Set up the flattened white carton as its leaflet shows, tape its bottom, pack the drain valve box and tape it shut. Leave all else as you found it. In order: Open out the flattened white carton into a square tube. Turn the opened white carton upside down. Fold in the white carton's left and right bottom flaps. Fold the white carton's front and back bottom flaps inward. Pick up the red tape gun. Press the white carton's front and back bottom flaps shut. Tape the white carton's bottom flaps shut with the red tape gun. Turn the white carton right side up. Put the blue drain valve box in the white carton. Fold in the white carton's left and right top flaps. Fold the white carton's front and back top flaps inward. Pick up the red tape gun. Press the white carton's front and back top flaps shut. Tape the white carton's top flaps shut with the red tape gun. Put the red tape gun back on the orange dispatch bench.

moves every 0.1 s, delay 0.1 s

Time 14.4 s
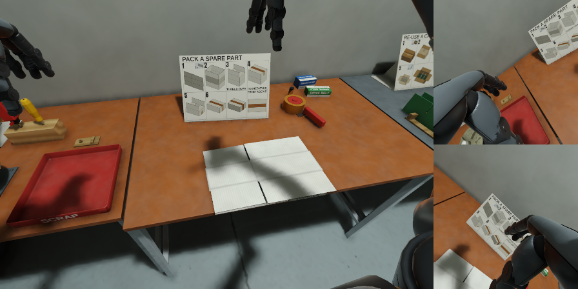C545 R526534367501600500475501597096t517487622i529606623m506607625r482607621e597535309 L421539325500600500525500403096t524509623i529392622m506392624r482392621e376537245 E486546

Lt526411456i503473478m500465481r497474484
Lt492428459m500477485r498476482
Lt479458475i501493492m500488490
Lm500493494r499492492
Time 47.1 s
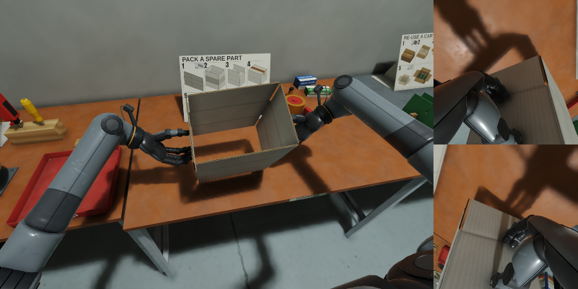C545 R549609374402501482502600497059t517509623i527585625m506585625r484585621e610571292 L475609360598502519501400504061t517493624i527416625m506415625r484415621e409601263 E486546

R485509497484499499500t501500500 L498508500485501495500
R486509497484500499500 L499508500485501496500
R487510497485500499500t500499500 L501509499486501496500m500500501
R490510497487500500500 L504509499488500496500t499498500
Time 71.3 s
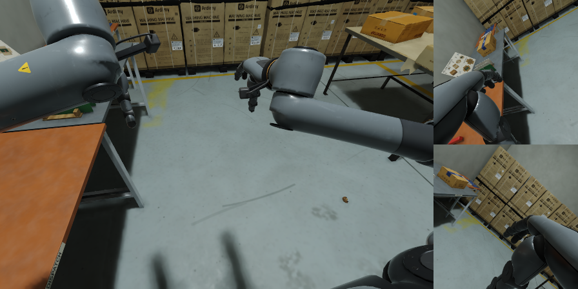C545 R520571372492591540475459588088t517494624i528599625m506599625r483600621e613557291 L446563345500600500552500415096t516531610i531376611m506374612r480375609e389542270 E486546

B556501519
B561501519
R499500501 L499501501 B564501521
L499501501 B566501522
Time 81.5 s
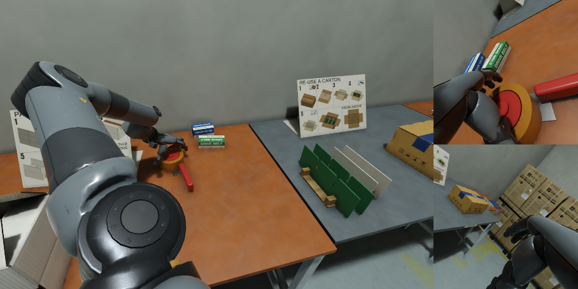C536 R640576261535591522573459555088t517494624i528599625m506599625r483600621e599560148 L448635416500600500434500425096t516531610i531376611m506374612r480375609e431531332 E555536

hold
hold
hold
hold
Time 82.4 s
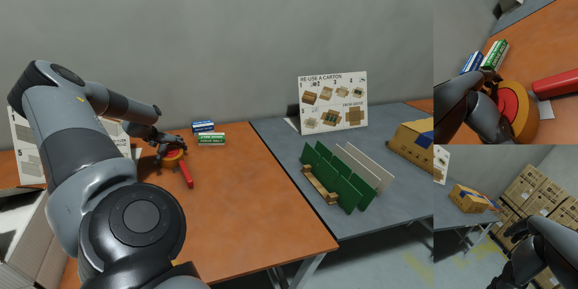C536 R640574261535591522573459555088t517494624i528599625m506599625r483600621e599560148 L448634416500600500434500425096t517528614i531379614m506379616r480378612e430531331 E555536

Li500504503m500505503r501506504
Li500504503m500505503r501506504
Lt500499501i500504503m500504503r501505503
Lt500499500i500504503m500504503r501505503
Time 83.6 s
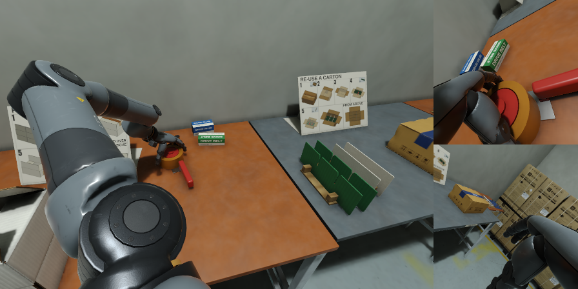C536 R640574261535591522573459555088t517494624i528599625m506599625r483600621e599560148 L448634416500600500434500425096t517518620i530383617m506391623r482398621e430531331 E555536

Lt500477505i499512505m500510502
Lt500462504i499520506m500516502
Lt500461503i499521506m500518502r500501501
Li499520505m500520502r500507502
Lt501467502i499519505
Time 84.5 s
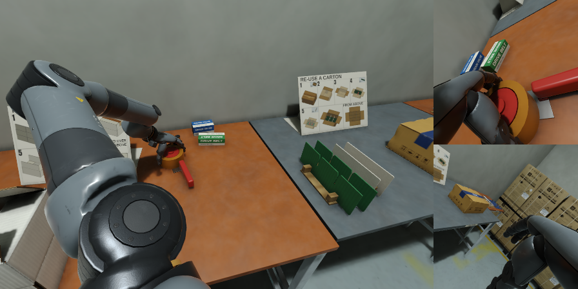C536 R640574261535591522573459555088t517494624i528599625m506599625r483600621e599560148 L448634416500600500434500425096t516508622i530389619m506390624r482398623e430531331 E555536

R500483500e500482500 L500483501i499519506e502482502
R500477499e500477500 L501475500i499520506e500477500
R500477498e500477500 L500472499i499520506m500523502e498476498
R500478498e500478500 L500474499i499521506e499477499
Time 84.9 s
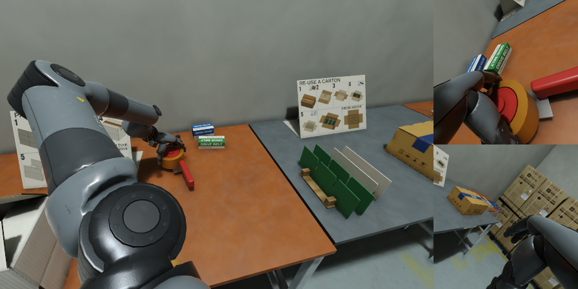C536 R640574261535591522573459555088t517494624i528599625m506599625r483600621e599560147 L449634416500600500434500425096t517508623i530387618m506389624r482397622e430531331 E555536

R500484499e500483500 L500482499i499521506e501482501
R500493500e500492500 L501492500i499521506e502491502
Li499521506e499499499
Lt502468501i499521506
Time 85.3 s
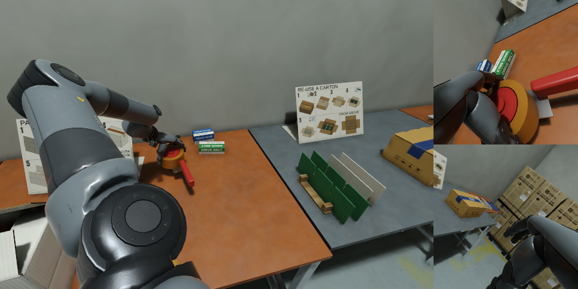C536 R640574261535591522573459555088t517494624i528599625m506599625r483600621e599560148 L449634416500600500434500425096t517507623i530387618m506389624r482397622e431531331 E555536

Li499521506
Lt501468501i499521506m500524502
L500495499i499521506
L503479499500501499500i499521506
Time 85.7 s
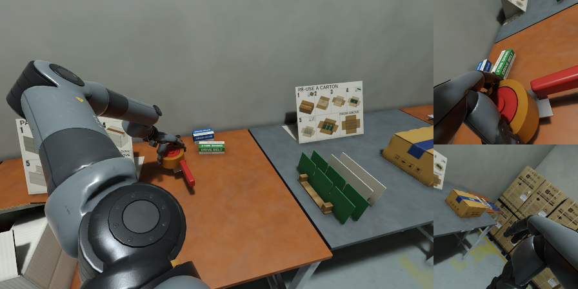C536 R640574261535591522573459555088t517494624i528599625m506599625r483600621e599560148 L449634416500600500434500425096t518506623i530386618m506389624r482397622e430531331 E555536

L508461498499501499500i499521506
L519456494497502498500i499521506r500503501
L531462490494504497500i499521506r500503501
L537467490493504497500t499470501i499521506r500504501
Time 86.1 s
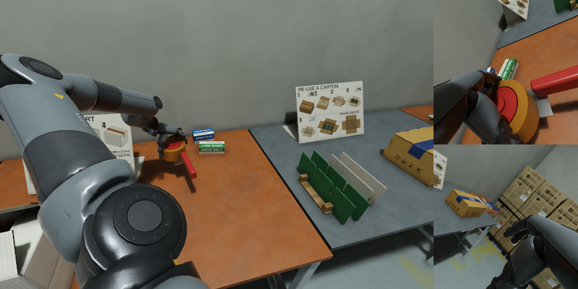C536 R640574261535591522573459555088t517494624i528599625m506599625r483600621e599560148 L453621415502600497433499426096t518506623i530386618m506389624r482396622e427527325 E555536

L539469491493504497500i499521506r500505501
L539470490494503498500i500521506m500525502r500505501
L539468489495503500500i500521506r500504501
L538468489496502501500i500521506
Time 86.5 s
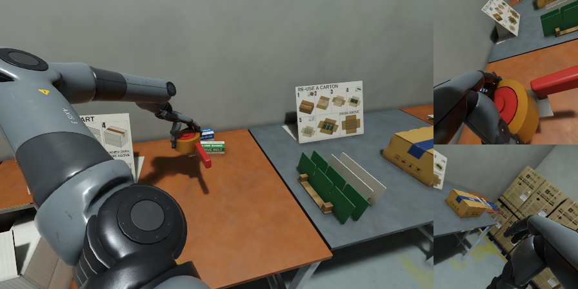C536 R640574261535591522573459555088t517494624i528599625m506599625r483600621e599560147 L470607410505599487428494430096t517506623i530387618m506389624r482397622e426524323 E555536

L539468489497501501500i500521506r500504501
L539469489499500501500i500521506
L539469489500500502500i500521506
L539468488501499502500t499471501i500521506
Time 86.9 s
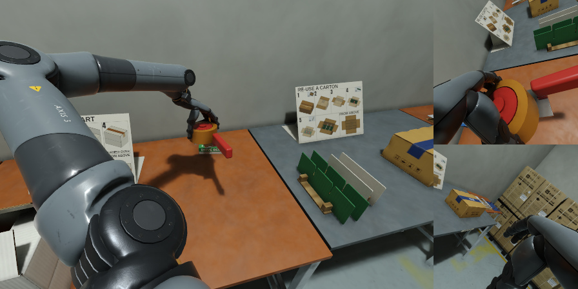C536 R640574261535591522573459555088t517494624i528599625m506599625r483600621e599560148 L487594406502599483427490432096t517506623i530387618m506389624r482397622e427522323 E555536

L540468488502498502500i500521506
L539468488503497501500i500521506r500505501
L539469487504496501500i500521506m500526502r500505501
L539469487505496501500i500521506r500505501
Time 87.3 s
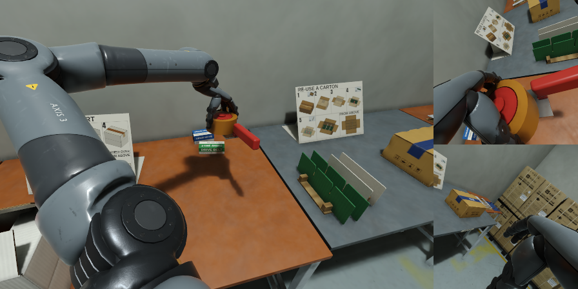C536 R640574261535591522573459555088t517494624i528599625m506599625r483600621e599560148 L504581401499599486430489429096t517506623i530387618m506389624r482397622e429521324 E555536

L539468487506495500500i500521506r500504501
L539468487508494498500i500521506r500504501
L536470488508494497500i500521506r500504501
L523480491505496498500t499472501i500521506r500505501
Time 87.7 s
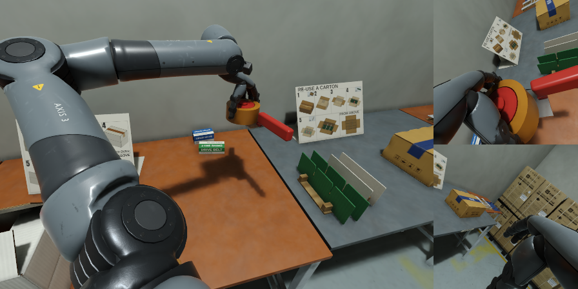C536 R640574261535591522573459555088t517494624i528599625m506599625r483600621e599560148 L521568396499600495436495423096t517506623i530387618m506389624r482397622e432522328 E555536

L508492496i500521506r500505501
Li500521506r500505501
L499499500500500499500t498472501i500521506r500504501
L499498500i500521506r500504501
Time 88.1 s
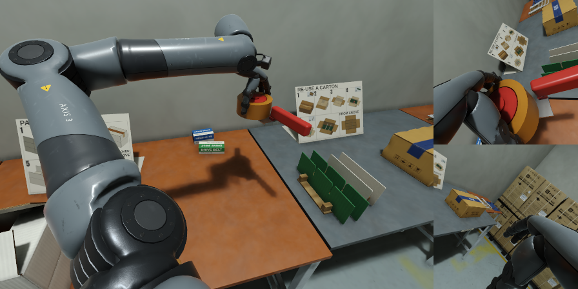C536 R640574261535591522573459555088t517494624i528599625m506599625r483600621e599560148 L527563394500600500439500421096t517506623i530387618m506389624r482397622e434523330 E555536

R500500499 Li500521506
Li500521506r500505501 B497500499
Li500521506 B490500497
Li500521506 B481500494
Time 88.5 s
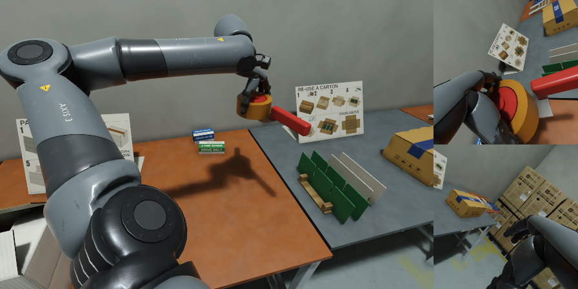C536 R639575261535591522573459555088t517494624i528599625m506599625r483600621e599560147 L527563394500600500439500421096t517506623i530387618m506389624r482397622e433523330 E555536

Lt499472501i500521506m500527502r500505501 B473500491
Li500521506r500505501 B466500488
Li500521506r500505501 B459501486
Li500521506r500505501 B453501484
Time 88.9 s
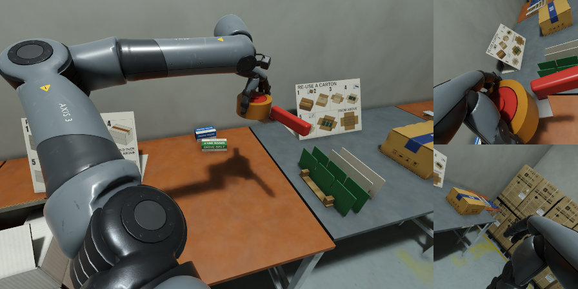C536 R640574261535591522573459555088t517494624i528599625m506599625r483600621e599560147 L527563394500600500439500421096t517506623i530387618m506389624r482397622e433523330 E555536

Li500521506r500505501 B447501484
Li500521506r500505501 B442501484
Li500521506m499527502r500505501 B438501481
Li500521506m499527502r500505501 B435501480
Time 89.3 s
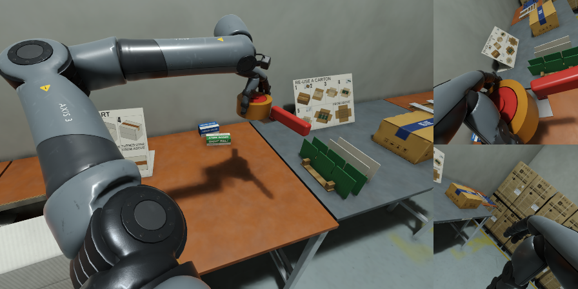C536 R639575261534591522573459555088t517494624i528599625m506599625r483600621e598560147 L527563394500600500439500421096t517506623i530387618m506389624r482397622e433523330 E555536

R499499498 L500498498i500521506m499527502r500505501 B432501479
L501498499t500472501i500521506m499527502r500505501 B431501478
Li500521506m499527502r500505501 B430502477
Li500521506m499527502r500505501 B430502478
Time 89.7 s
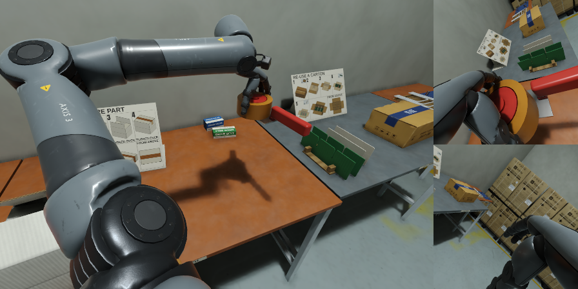C536 R640574261535591522573459555088t517494624i528599625m506599625r483600621e599560148 L527563394500600500439500421096t517506623i530387618m506389624r482397622e434523330 E555536

Li500521506m499527502r500504501 B432501480
Li500520506m499527502r500504501 B434501482
R500500501 L499499501i500520506m499527502r500504501 B437501481
L500499500i500520506m499527502r500505501 B442501481
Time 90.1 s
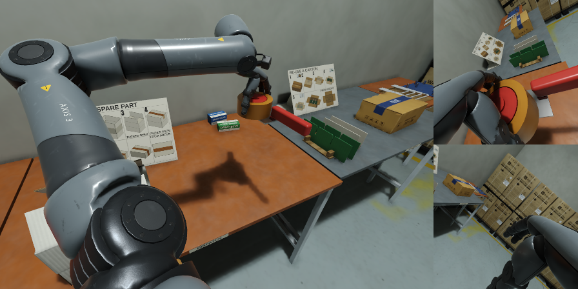C536 R640574261535591522573459555088t517494624i528599625m506599625r483600621e599560148 L527563394500600500439500421096t517506623i530387618m506389624r482397622e434523330 E555536

Li500520506m499527502r500505501 B447501483
Li500520506m499527502r500505501 B452501485
Li500520506m499527502r500505501 B458501487
L500499501i501520506m499527502r500504501 B465501490
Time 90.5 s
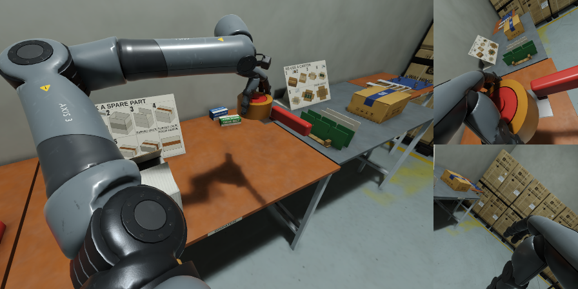C536 R640574261535591522573459555088t517494624i528599625m506599625r483600621e599560148 L527563394500600500439500421096t517506623i530387618m506389624r482397622e434523330 E555536

Li501520506m499527502r500504501 B472500493
Li501520506m499527502r500504501 B480500496
Lt499471501i501520506m499527502r500505502 B488500497
Li501520506m499527502r500505502
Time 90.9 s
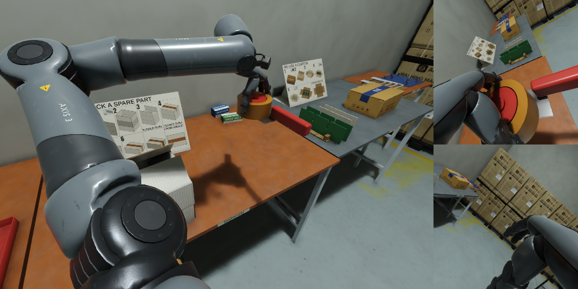C536 R640574261535591522573459554088t517494624i528599625m506599625r483600621e600560148 L527562394501600500439500421096t517506623i530387618m506389624r482397622e434523331 E555536

Li501520506m499527502r500507502 B499500502
Li501520506m499527502r500508501 B500500509
Li501519506m499527502r500507501 B501500517
Li501519506m499527502r500507501 B501500525
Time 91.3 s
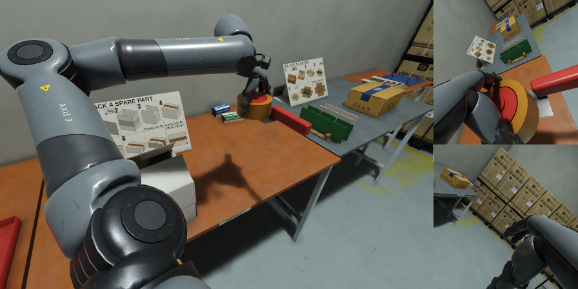C536 R639575261535591522573459555088t517494624i528599625m506599625r483600621e598560147 L527563394500600500439500421096t517507623i530387618m506389624r482397623e433523330 E555536

R498499501 Li501519506m499527502r500506501 B500500531
L498499500i501520506m499527502r500506501 B500500537
Li501519506m499527502r499505501 B500500542
Li501519506m499527502r499505501 B500500547
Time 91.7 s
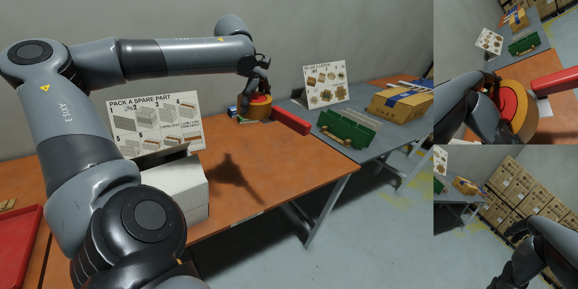C536 R640574261535591522573459555088t517494624i528599625m506599625r483600621e599561148 L527563394500600500439500421096t517506623i530386618m506389624r482397622e434523330 E555536

Li501519506m499527503r499505501 B500500552
R499499500 Li501519506m499527503r499505501 B500500557
L499498500i501519506m499527502r499505502 B500500562
Li501519506m499528502r499505502 B500500567
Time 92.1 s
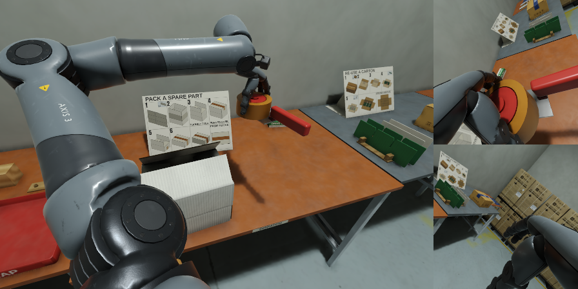C536 R639574261535591522573459555088t517494624i528599625m506599625r483600621e599561148 L527563394500600500439500421096t517506623i530386618m506389624r482397622e433523330 E555536

L499498499i501519506m499528502r500507502 B500500571
L498498499i501519506m499527502r500508502 B500500574
Li501519506m499527502r500508501 B500500577
Li501519506m499528502r500507501 B500500580
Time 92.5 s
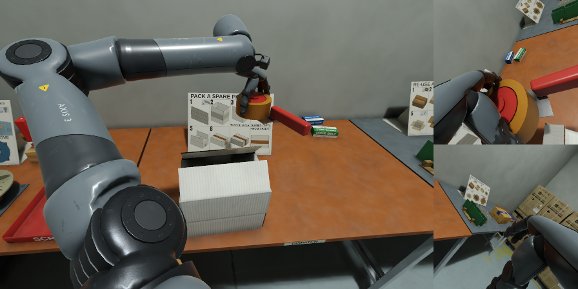C536 R639574261535591522573459555088t517494624i528599625m506599625r483600621e599561148 L526563394500600500439500421096t517506623i530386618m506389624r482397623e433523329 E555536

R499500500 Li501519506m499528502r500507501 B500500582
Li501519506m499528502r499506502 B500500583
Li501519506m499528502r499506502 B500500584
Li501519506m499528502r500507502 B500500584
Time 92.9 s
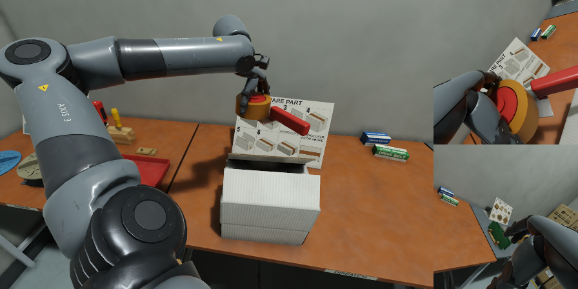C536 R639575261535591522573459555088t517494624i528599625m506599625r483600621e599561148 L526563394500600500439500421096t517506623i530386618m506389624r482397622e433523329 E555536

Li501519506m499528502r500507501 B500501585
Li501519506m499528502r500507501 B500501584
Li501519506m499528502r499507501 B499501583
Li501519506m499528502r499507502 B499501581
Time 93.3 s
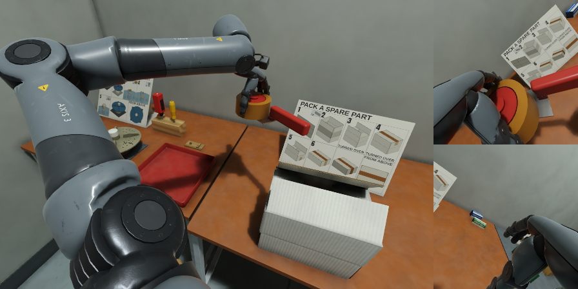C536 R639574261535591522573459555088t517494624i528599625m506599625r483600621e599561148 L526563394500600500439500421096t517506623i530386618m506389624r482397622e433523329 E555536

Li501519506m499528502r499506502 B500501578
Li501519506m499528502r499507502 B500501576
Li501519506m499528502r499507501 B500501573
Li501519506m499528502r499507501 B500501569
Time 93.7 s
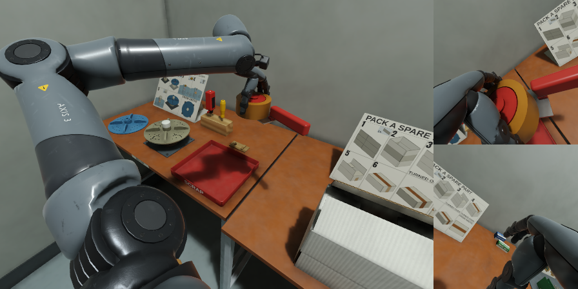C536 R639574261535591522573459555088t517494624i528599625m506599625r483600621e600561148 L526563394500600500439500421096t517506623i530386618m506389624r482397623e433523329 E555536

Li501519506m499528502r499507501 B500501564
R500499498 Li501519506m499528502r499507502 B500501560
Li501519506m499528502r499506502 B500501555
L501498499i501519506m499528502r499507502 B499501550
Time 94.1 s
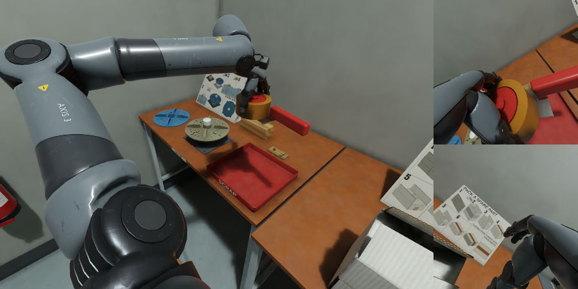C536 R639574261535591522573459555088t517494624i528599625m506599625r483600621e599561148 L526563394500600500439500421096t517506623i530386618m506389624r482397622e433523329 E555536

Li501519506m499528502r499507501 B499501544
Li501519506m499527502r499507501 B500501539
Li501519506m499527502r499507501 B500501533
L501498499i501519506m499528502r499507502 B499501527
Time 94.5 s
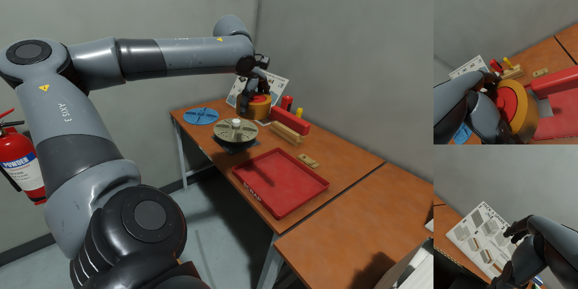C536 R640574261535591522573459555088t517494624i528599625m506599625r483600621e600561148 L527563395500600500439500421096t517506623i530386618m506389624r482397622e434523330 E555536

R500500498 Li501519506m499528502r499506502 B499501520
L501497498i501519506m499528502r499507502 B500501514
R500500497 Li501519506m499527502r499507501 B500501507
R501500498 Li502519506m499527502r499507501
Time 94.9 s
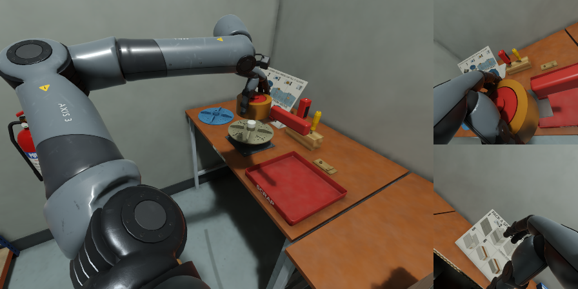C536 R639574261535591522573459555088t517494624i528599625m506599625r483600621e599561148 L527563394500600500439500421096t517506623i530386618m506389624r482397623e434523330 E555536

R501500499 L501499499i502519506m499527502r499507501
Li502519506m499528502r499507502
Li502519506m499528502r499506501
Li502519506m499528502r499506502
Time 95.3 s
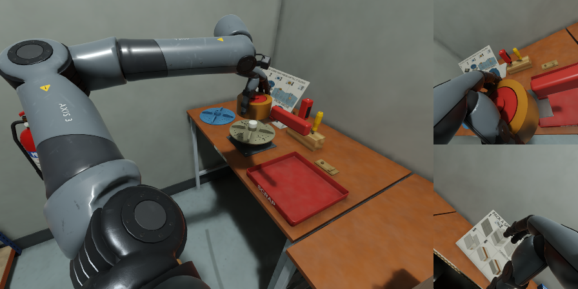C536 R640574261535591522573459555088t517494624i528599625m506599625r483600621e599560148 L527563394500600500439500421096t517506623i530386618m506389624r482397622e434523330 E555536

L500498499i502519506m499527502r499507502
Li502519506m499527502r499507502
Li502519506m499527502r499507501
Li502519506m499527502r499507501
Li502519506m499527502r499507501
Li502519506m499527502r499507502 B500500500 E493501
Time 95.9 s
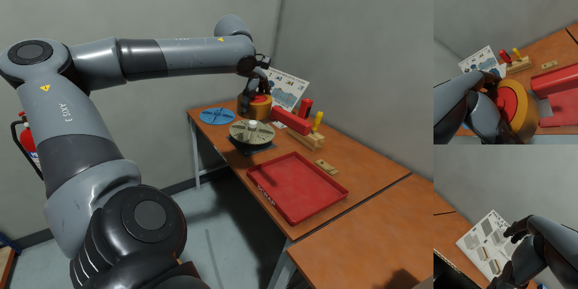C536 R640574261535591522573459555088t517494624i528599625m506599625r483600621e599560148 L527563394500600500439500421096t517506623i530386618m506389624r482397622e434523330 E555536

Li502519506m499528502r499506501 E473503
Li502519506m499527502r499507502 E443507
Li502519506m499527502r499507502 E410512
Li502519506m499527502r499507502 E382516
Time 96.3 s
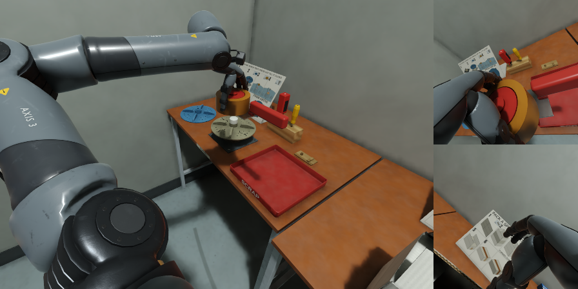C537 R633574281531591527564459565088t517494624i528599625m506599625r483600621e610560163 L503563397500600500451500413096t517506623i530386618m506389624r482397622e420523319 E547537

Li502519506m499527502r499507501 E363519
Li502519506m499527502r499507501 E354520
Li502519506m499527502r499507501 E357520
Li502519506m499527502r499506502 E371518
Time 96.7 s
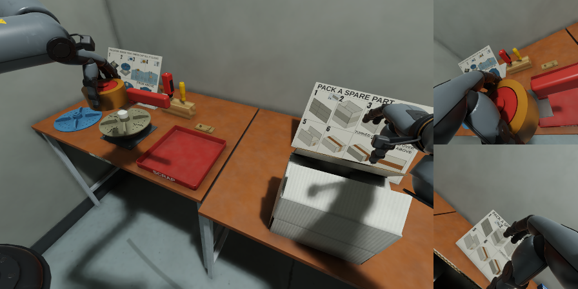C542 R582572347511591539517459590088t517494624i528599625m506599625r483600621e628558236 L409561370500600500508500400096t517506623i530386618m506389624r482397622e383521260 E513542

Li502519506m499527502r499506501 E396515
Li502519506m499527502r499507502 E429510
Li502519506m499527502r499507501
Li502520506m499527502r499507502
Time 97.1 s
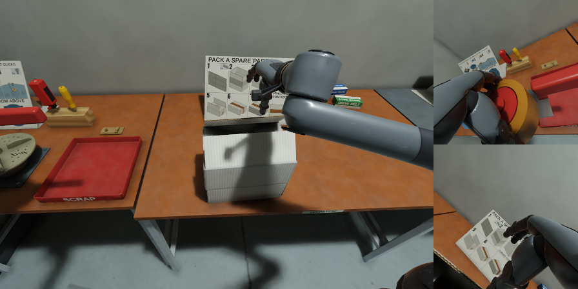C545 R525571371493591540478459589088t517494624i528599625m506599625r483600621e614557290 L358560319500600500550500413096t517506623i530386618m506389624r482397622e382520208 E488546

Li502520506m499527502r499507502
Li502520506m499527502r499507502
Li502519506m499527502r499507501
Li502519506m499527502r499507501
Li502520506m499527502r499506501
L510498502i502520506m499527502r499506501
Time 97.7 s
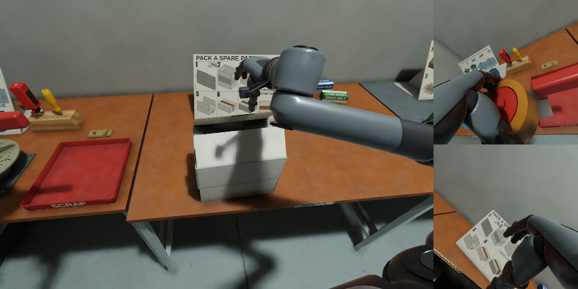C546 R520571372492591540475459588088t517494624i528599625m506599625r483600621e612557294 L356560315500600500552500415096t517506623i530386618m506389624r482397622e382520205 E486546

L530499509i502520506m499527502r499506501
L545499514500499500500i502520506m499527502r499506502
L550499515i502520506m499527502r499505501
L550499515i502520506m499527502r499506502
